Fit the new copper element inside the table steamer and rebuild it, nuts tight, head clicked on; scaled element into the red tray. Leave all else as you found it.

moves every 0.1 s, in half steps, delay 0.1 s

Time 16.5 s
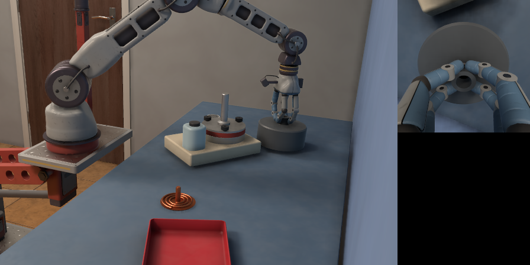C519 R577612605500600500478500598001t520493645i518510645m482516646r482484646e490515596

R500510500
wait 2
Ri500482491r500524489
Rt499505497i500490495m500483493r500517493
Rt499492501i500504500m500498498r500503498
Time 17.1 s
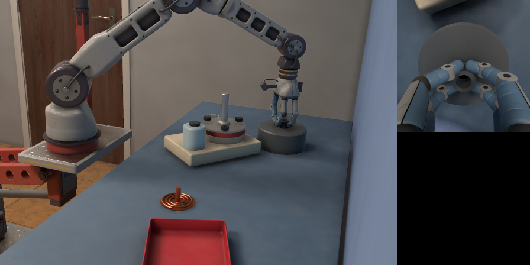C519 R577614605500600500478500598001t520493645i518510645m482516646r482484646e490516596

Rt499484502i500514502m500508500r500493500
Rt499483502i500515502m500510501r500492501
Rt499485501i500516502m500510501r500491501
Rt500495501i500507501m500505501r500495501
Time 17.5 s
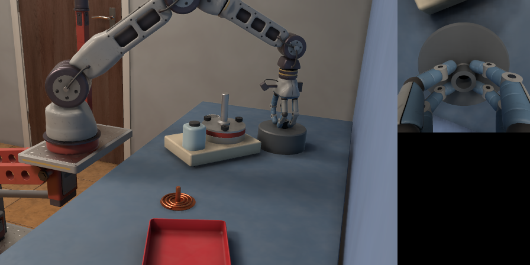C519 R577614605500600500478500598025t519479646i518520646m482521646r482479646e490516596

Rt499500500i500501500m500501500r500499500
R500498500t500502500
R500488500
R497474500
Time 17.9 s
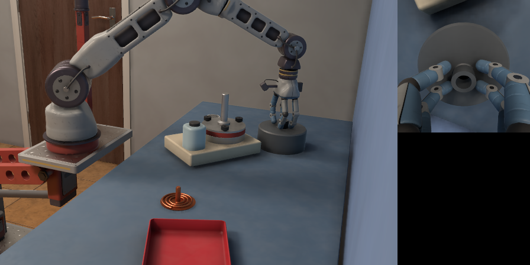C519 R577614605500600500478500598036t518474647i518526647m482526647r482474647e490516596

R490450498500504500500
R478436495500510500500
R446446488500522500500
R415470482500532500500
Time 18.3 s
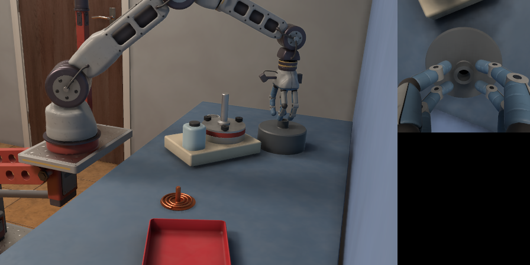C519 R575605605500600500481500598035t518475647i518526647m482526647r482475647e487512595

R399482477500540500500
R397488478498540501500
R403496479498538501500
R415504482500532500500
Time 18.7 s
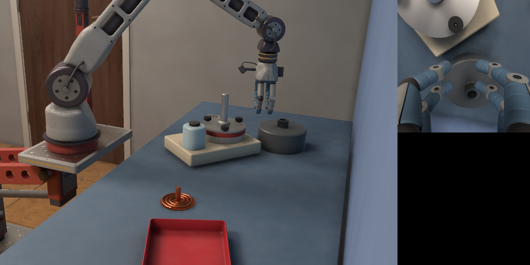C519 R557600601500600500507500600035t518475647i518526647m482526647r482475647e471498593

R446516488501520502500
R476522493500510503500
R496520498
hold
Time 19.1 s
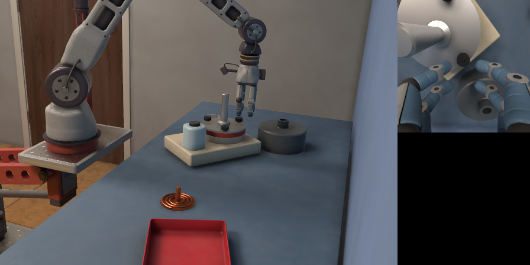C519 R545603598500600500523500597035t518475647i518526647m482526647r482475647e464492591

hold
hold
R500510500t500502500i500498500m500498500r500502500
R500520500t500503499i500495499m500495499r500505499
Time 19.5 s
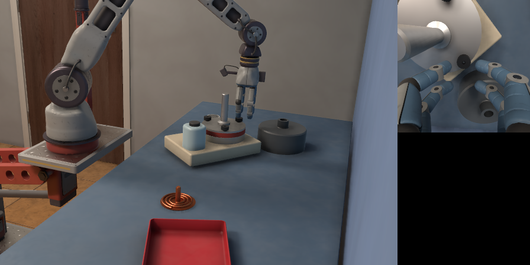C519 R545604598500600500523500597035t518475647i518525647m482526647r482475647e464493592

R502524499t500509497i500487496m500486496r500513496
R500522500t500502500i500498500m500497500r500502500
R500514500t500498501i500503501m500503501r500496501
Ri500507503
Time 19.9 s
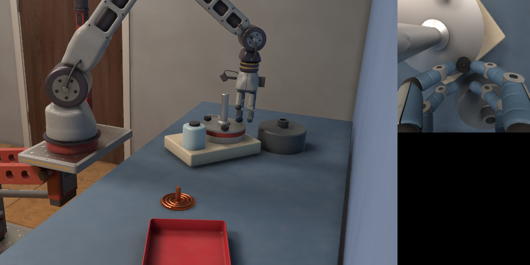C519 R545609598499600500523500597023t518480646i518519645m482518645r482482645e466494592

Ri500504501
hold
Rt500501500i500498500m500498500r500501500
Rt500505500i500494500m500495500r500505500
R500500500502498499500t500508500i500490500m500491500r500508500
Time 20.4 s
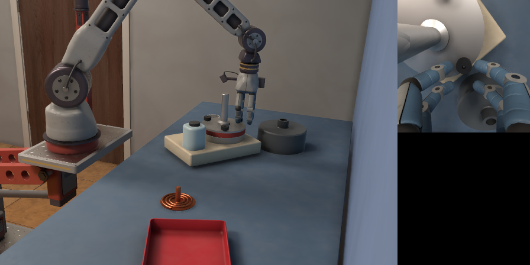C519 R545609598499600500523500597029t518478646i518523647m482522647r482477646e466494592

Rt500510500i500495500m500495500r500510500
R500500500500496500500t500502500i500499500m500495500r500505500
R501500502500492500500t500499499m500496500r500505500
R500502503500484500500t500505498i500491497m500495498r500504498
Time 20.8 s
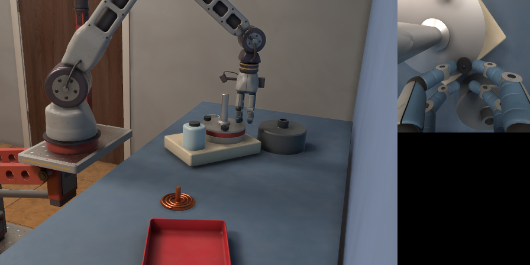C519 R545609598500600500521500598021t518483647i518520648m482515647r482486646e466494592

R501500504500468500500t500511497i500485495m500490496r500510496
R501500507500450500500t500514495i500480492m500486493r500513493
R500500513500426500500m500489495r500510495
R497500515500406500500
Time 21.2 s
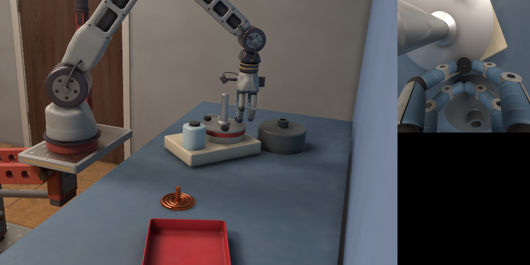C519 R545609599500600500494500600018t518484647i518518647m482506643r482494643e466494592

R494500515500394500500
R491500515502396499500
R492500512500410500500
R492500509500428500500
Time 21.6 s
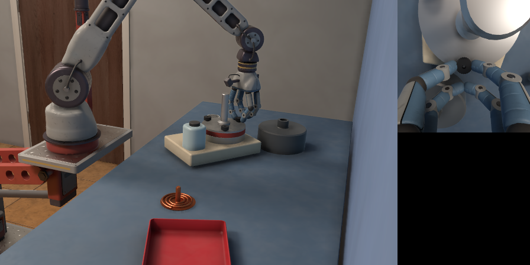C519 R544609602500600500430500572018t519484647i518518647m482506643r482494643e466494593

R495500504500458500500
hold
hold
R500500500
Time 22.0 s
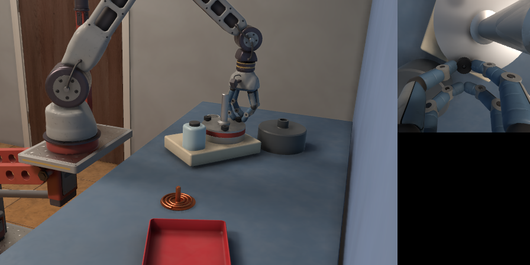C519 R543609603500600500414500552018t519484647i518518647m482506643r482494643e465493594

R500500500500498500500
R498500501501490502500
R497500503501482502500
R497500503500476500500
R497500503500474500500
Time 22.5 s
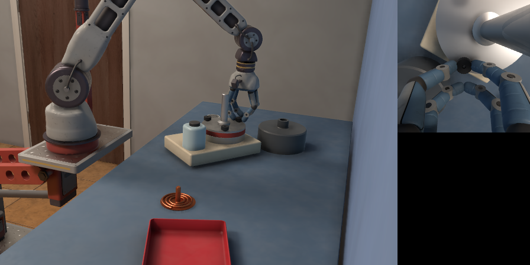C519 R543609603500600500410500544018t519484647i518518647m482506643r482494643e465493594

R497500503500484500500
R498500501500494500500
hold
hold
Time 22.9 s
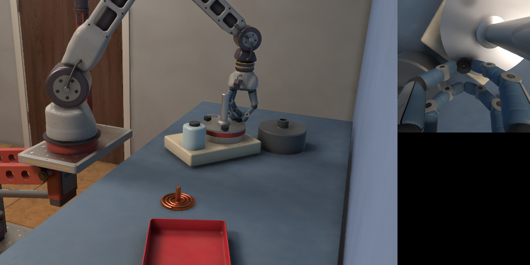C519 R542609603500600500406500535018t519484647i518518647m482506643r482494643e465493594

R500500500t500507498i500490497m500497499r500503499
R500500500500506500500t500499500i500499500m500499500r500501500
R503500497500520500500i500501500m500501500r500499500
R506500498500540500500
R509500495500564500500t500500499i500501500m500501500r500499500
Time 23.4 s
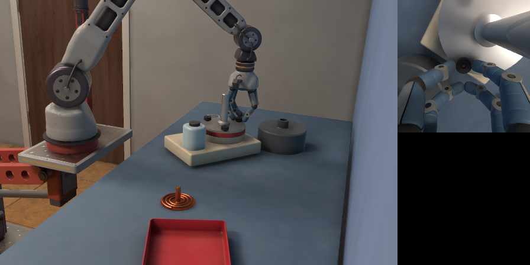C519 R543609603500600500410500543021t519482647i518519647m482507643r482493643e465493594

R509500492500580500500t500499500i500501500m500501500r500499500
R508500491500576500500t500497500i500503500m500503500r500497500
R505500491500560500500t500497500
R505500488500534500500t500498500i500501500m500505501r500495501
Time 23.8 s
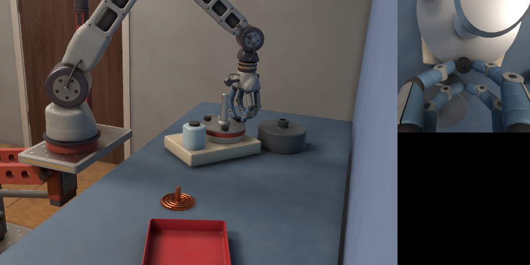C519 R544609602500600500442500582026t519480647i518521647m482509643r482491643e466494593

R505502481500514500500t500501500i500499500m500507502r500493502
R494500471t500501500m500508503r500492503
R480500470i500496499m500506502
R466500502i500493498r500497501
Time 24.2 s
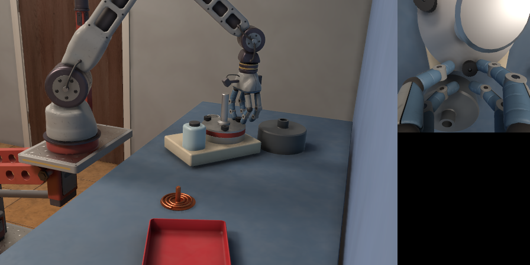C519 R544609598500600501452500588031t519480647i518527648m482517646r482483645e466494592

R465500542i500492498m500501500
R494498543i500498499
R529500520m500501500r500499500
R542502520i500501500
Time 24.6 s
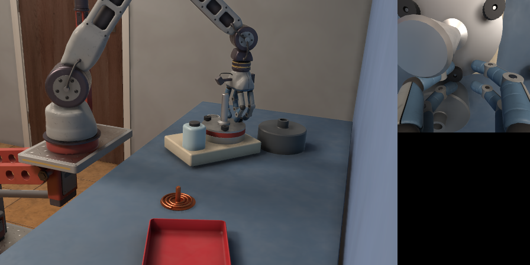C519 R540609602500600500451500587025t519478647i518519646m482518646r482482646e463492593

R538500531t499503499
R537500501
R535502461t499507498
R506500457t500503499
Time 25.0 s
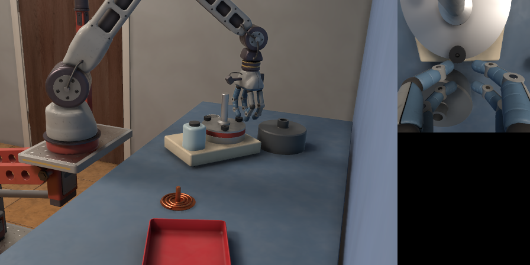C519 R548609604500600500451500587025t518479647i518520646m482519646r482481646e468495595

R471500477t500501500m500501500r500499500
R455500477t500499500
R462502469i500494499
R464500501i500492498
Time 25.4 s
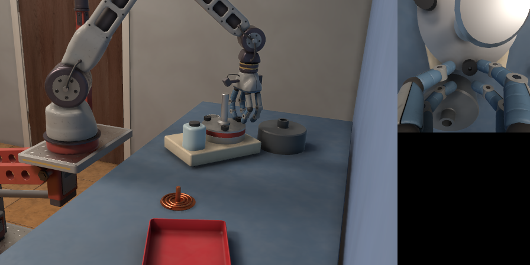C519 R544609598500600501451500587031t518480646i518527648m482520646r482480646e466494592

R466500541i500491498
R493498545i500498500
R528500521
R542500520t500501500i500502500
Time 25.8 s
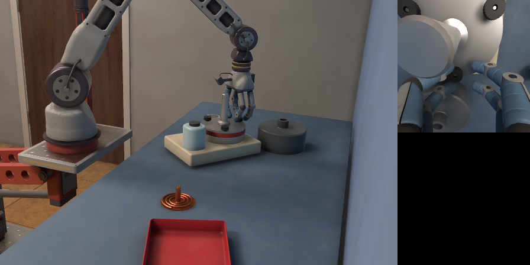C519 R540609602500600500451500587025t519478646i518519646m482520646r482480646e463492593

R539500532i500501500
R537500501t499506499
R534502459
R506500454500500500500
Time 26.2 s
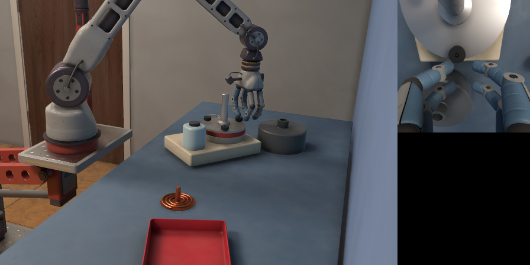C519 R548609604500600500451500587025t518479647i518520646m482520646r482480646e468495595

R471500480t501500500
R457500479
R462500469t500499500i500494499
R463500499i500492498
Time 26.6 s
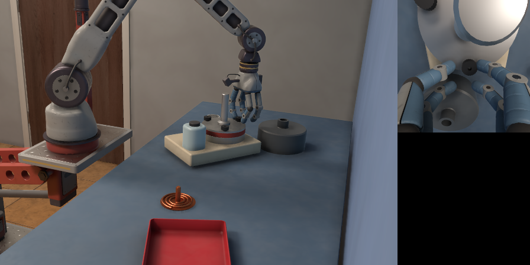C519 R544608598500600500451500587031t519480646i518527648m482520646r482480646e466494592

R463500540i500491498
R493500545i500497499
R528500518i500501500
R536502496i500502501
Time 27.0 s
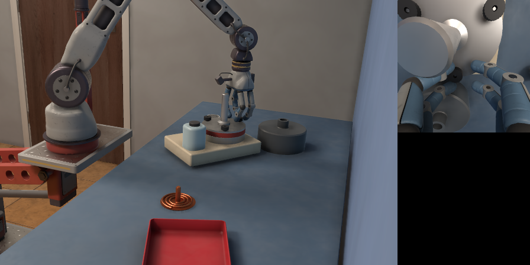C519 R540609602500600500451500587024t519479647i518518646m482520646r482480646e462492593

R526502494
R511500494t500503500
R505500496
hold
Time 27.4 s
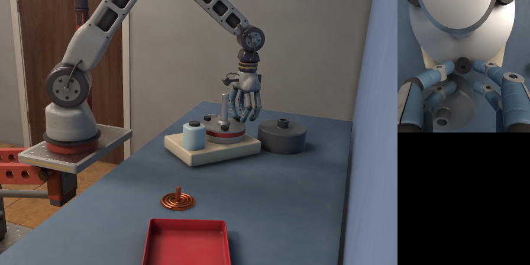C519 R544609601500600500451500587025t518480647i518521647m482520646r482480646e466494593

Rt500499500
Rt500499500
R502500493
R503498482
R493498469
R481498467i500496499
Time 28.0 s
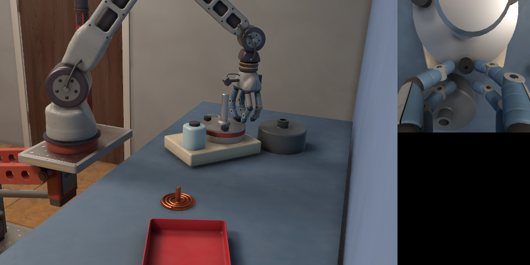C519 R545609600500600500451500587029t519479647i518524648m482520646r482480646e466494592

R467500501i500492498
R466500541i500492498
R493500545i500497500
R528500521i500501500
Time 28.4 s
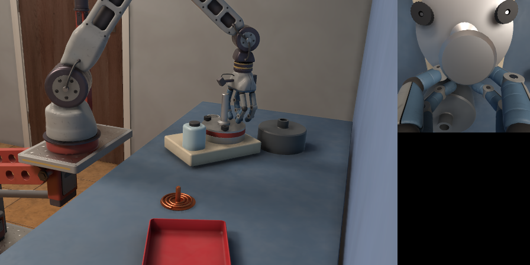C519 R539608600500600500451500587025t519479647i518520646m482520646r482480646e462492592

R541500521i500501500
R538500531i500501500
R537500501t499505498
R535502461t499508498
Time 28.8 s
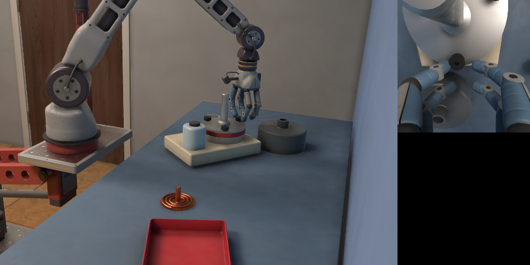C519 R545608605500600500451500587030t519474648i518520646m482520646r482480646e467494595

R507500455t500503499
R471500477t500500501
R455500477
R461502468t500499500i500493498
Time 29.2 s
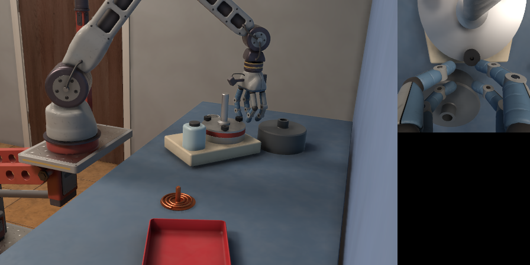C519 R547608600500600500451500587029t518481646i518526648m482520646r482480646e468495593

R464500501i500491498
R465498542i500492498
R493498545i500498500
R531500521i500501500
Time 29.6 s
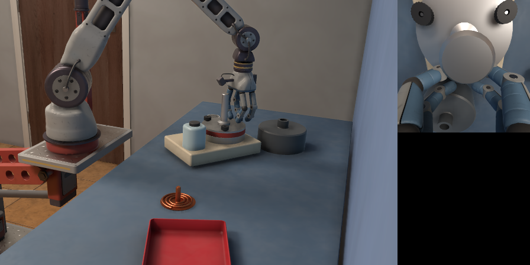C519 R539608600500600500451500587023t518480646i518519646m482520646r482480646e462491592

R542502520
R535502530i500502501
R536500499t500505499
R534502459t500506499
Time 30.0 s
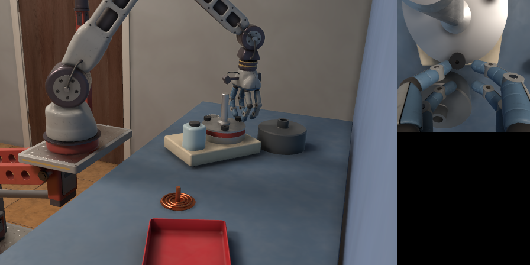C519 R546608605500600500451500587028t518475647i518520646m482520646r482480646e467494595

R504500455t500502500
R472500482
R464500504t500499500i500497499
R481502508i500494498
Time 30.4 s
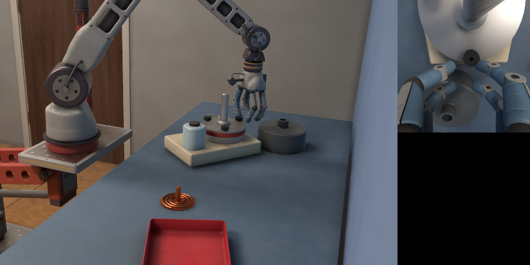C519 R547608600500600500451500587029t518481647i518526648m482520646r482480646e468495593

R495502509i500493498
hold
hold
hold
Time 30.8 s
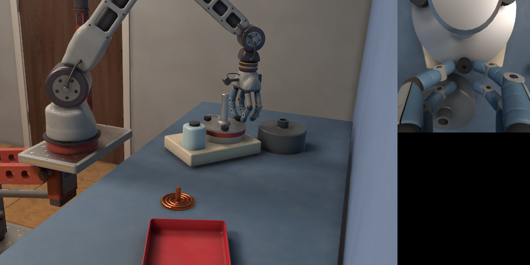C519 R545608601500600500451500587024t518480646i518520646m482520646r482480646e466494593

hold
hold
R502498493
R502498483
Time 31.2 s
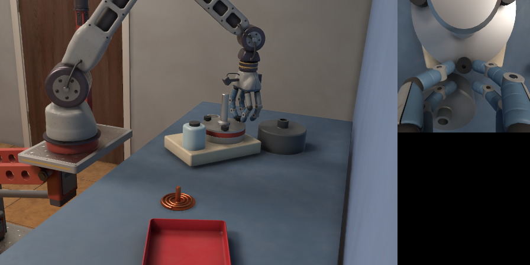C519 R545608601500600500451500587024t518480646i518520646m482520646r482480646e466494593

R493498469
R481500467
R468500503i500492498
R466500544i500492498
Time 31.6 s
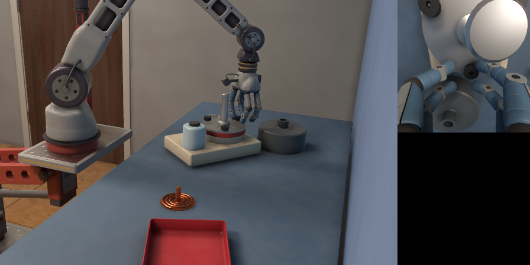C519 R543608596500600500451500587028t518480646i518524647m482520646r482480646e465493591

R493500545i500499500
R529500520i500502501
R542500520
R535500530
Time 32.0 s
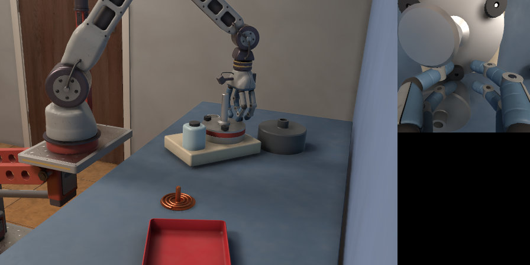C519 R542608602500600500451500587026t519477647i518518646m482520646r482480646e464492593

R536502499t500505499
R533502458t500506499i500501500
R506500454t500502500
R473500483t500499500
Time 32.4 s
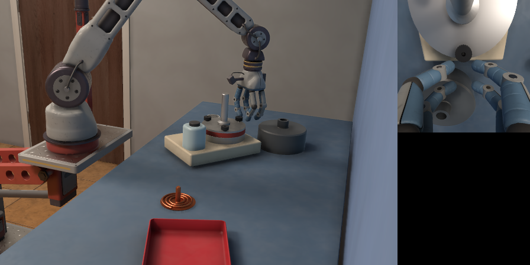C519 R549608602500600500451500587024t518480646i518520647m482520646r482480646e469496593

R464502504t500499500
R479502509i500493499
Ri500494499
hold
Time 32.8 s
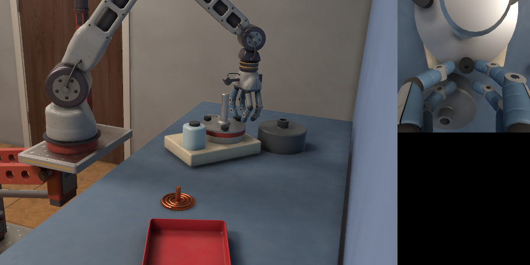C519 R545608601500600500451500587027t518480647i518522647m482520646r482480646e466494593

Ri500499500
hold
Rt500501500m500499500r500501500
Rt500505500m500496500r500504500
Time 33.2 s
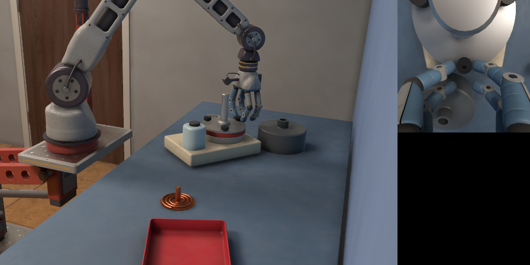C519 R545608601500600500451500587024t518480647i518520647m482520646r482480646e466494593

R498500501500498500500
R498500501500496500500t500505500m500496500r500504500
R500500503500492500500t500499500m500496501r500504501
R498500504500476500500t500505498i500493497m500495498r500505498
